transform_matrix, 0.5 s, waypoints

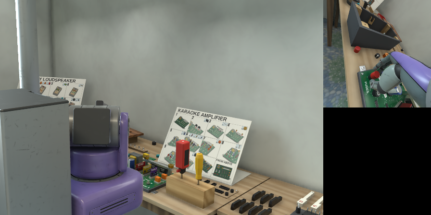R 479 461 54, 0 -2 -100, 72 70 -1, 27, tips 15 26 122, 24 69 123, 6 68 123, -8 31 77, -18 32 70. Base. Camera -525 -779 646, 72 67 -21, 68 -73 3
matrix: -0.699 0.715 -0.005 0.479 0.715 0.699 -0.015 0.461 -0.007 -0.014 -1.000 0.054; gripper: 0.027; thumb: 0.015 0.026 0.122; index: 0.024 0.069 0.123; middle: 0.006 0.068 0.123; ring: -0.008 0.031 0.077; little: -0.018 0.032 0.070
base: 0.000 0.000 0.000

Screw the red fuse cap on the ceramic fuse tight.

matrix: -0.965 -0.261 -0.002 0.481 -0.261 0.965 -0.001 0.461 0.002 0.000 -1.000 0.056; ring: -0.008 0.031 0.078
